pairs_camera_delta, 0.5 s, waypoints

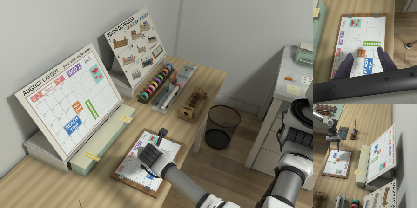R -3 196 1017, 5 18 98, 98 16 -8, 58. Camera 908, 7 -76 -65

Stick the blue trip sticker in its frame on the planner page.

position x=+5 y=-66 z=-48 rotation rx=+3.1 ry=-13.0 rz=-11.4 grip=+52
